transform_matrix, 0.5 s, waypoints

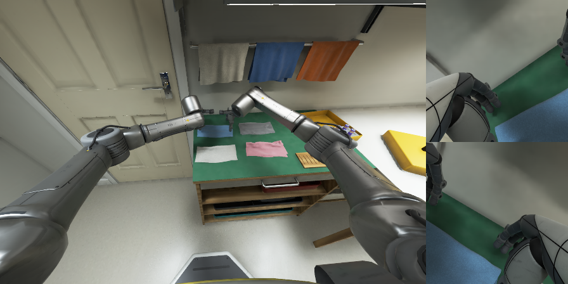R 795 -143 39, 9 7 -99, 99 -6 8, 72, tips 11 6 134, 25 94 136, 7 93 136, -12 93 131. L 814 24 38, 9 -6 -99, -100 0 -9, 66, tips 12 -8 134, 25 -90 136, 7 -90 136, -12 -91 131. Base. Head -4 45. Camera 138 -6 564, 70 -4 -72, -6 -100 0
right matrix: 0.055 0.995 0.087 0.795 0.996 -0.061 0.069 -0.143 0.074 0.083 -0.994 0.039; gripper: 0.072; thumb: 0.011 0.006 0.134; index: 0.025 0.094 0.136; middle: 0.007 0.093 0.136; ring: -0.012 0.093 0.131
left matrix: -0.010 -0.996 0.087 0.814 -0.998 0.005 -0.056 0.024 0.056 -0.087 -0.995 0.038; gripper: 0.066; thumb: 0.012 -0.008 0.134; index: 0.025 -0.090 0.136; middle: 0.007 -0.090 0.136; ring: -0.012 -0.091 0.131
base: 0.000 0.000 0.000
head: -0.064 0.792

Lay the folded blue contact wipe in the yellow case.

right matrix: 0.089 0.994 0.062 0.807 0.991 -0.095 0.094 -0.135 0.099 0.053 -0.994 0.040; gripper: 0.052; thumb: 0.013 0.017 0.134; index: 0.025 0.085 0.136; middle: 0.007 0.083 0.136; ring: -0.012 0.084 0.131
left matrix: -0.055 -0.997 0.052 0.821 -0.994 0.050 -0.094 0.013 0.091 -0.057 -0.994 0.038; gripper: 0.050; thumb: 0.013 -0.015 0.134; index: 0.025 -0.081 0.136; middle: 0.007 -0.081 0.136; ring: -0.012 -0.082 0.131
